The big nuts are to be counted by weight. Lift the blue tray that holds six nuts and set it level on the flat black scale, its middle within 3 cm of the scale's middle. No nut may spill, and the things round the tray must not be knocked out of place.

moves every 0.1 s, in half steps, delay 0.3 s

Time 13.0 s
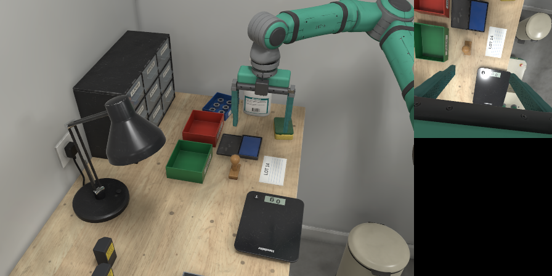C539 R534670466500600500597500475128e621611506

hold
R497502510
R493506526
R486512551502502499500
R479518573
R476522587506504498500
R476522596508506499500
R473522599510508498500
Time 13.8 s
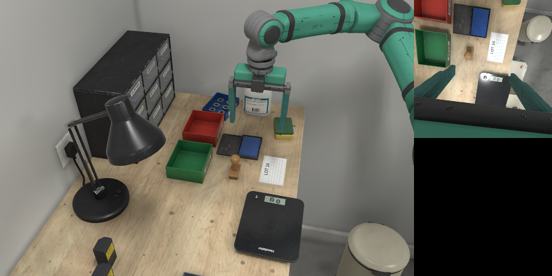C539 R531673476501600501597500474128e621613507

R474524603510510498500
R472524602512510497500
R474524603512508497500
R473524601512508497500
R473526601512508497500
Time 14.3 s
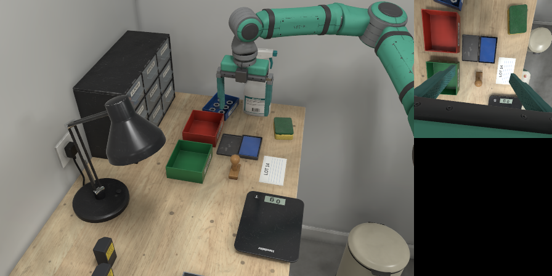C539 R525679500503600507595499468128e619616507

R471528600512508497500
R473528601512508497500
R475530598512508497500
R475532598512508497500
R472534597510508498500
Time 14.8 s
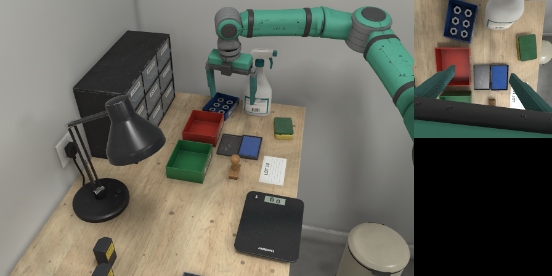C539 R517687530508598516592499460128e607620507

R473538595508506499500
R475542589507504497500
R476544581
R479540562504502500500
R487532544
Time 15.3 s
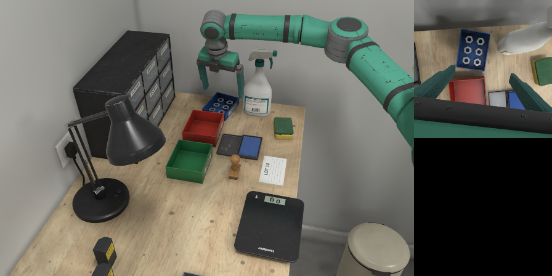C539 R510697556512597521589499454128e591627504

R493520525
hold
hold
R498502501
R501516502
